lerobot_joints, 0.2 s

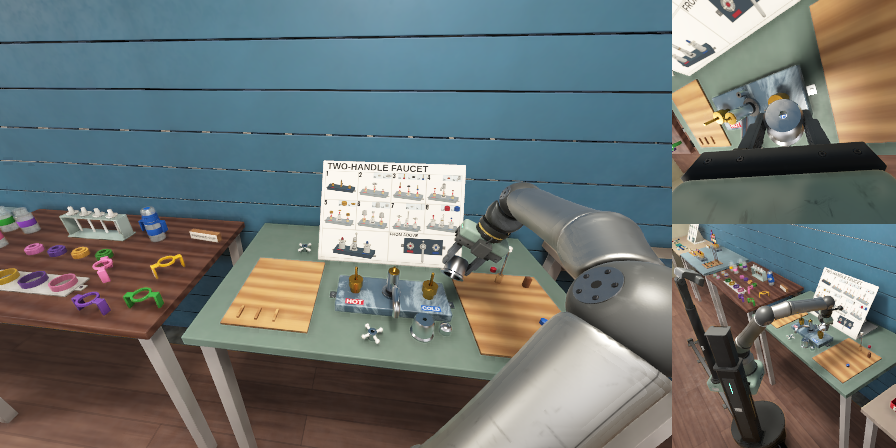R joints -65 -37 -119 83 -10 73 2, 245 -506 157, 36 13 -93, -80 -47 -37, 51. Torso joints 378. Base. Camera 4 94 595, 68 -54 -49, -62 -79 0
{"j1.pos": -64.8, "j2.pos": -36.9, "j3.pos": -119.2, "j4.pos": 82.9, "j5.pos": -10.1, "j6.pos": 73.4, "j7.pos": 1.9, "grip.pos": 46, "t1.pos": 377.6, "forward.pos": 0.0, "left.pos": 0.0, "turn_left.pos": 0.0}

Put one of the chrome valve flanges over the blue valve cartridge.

{"j1.pos": -52.5, "j2.pos": -33.1, "j3.pos": -108.6, "j4.pos": 95.3, "j5.pos": -7.4, "j6.pos": 55.5, "j7.pos": -11.0, "grip.pos": 37, "t1.pos": 377.6, "forward.pos": 0.0, "left.pos": 0.0, "turn_left.pos": 0.0}
